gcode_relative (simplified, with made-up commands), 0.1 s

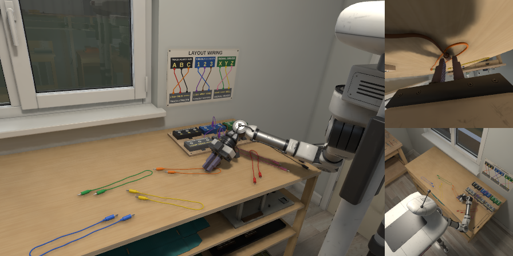R 678 126 18, -12 76 -64, -99 -16 -1, 17. Base. Camera -75 671 616, 78 -47 -41, -49 -87 7

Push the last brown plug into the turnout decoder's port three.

G91 G1 X0.1 Y-0.2 Z-0.5 A0.1 B-0.1 C0.0 S57.1
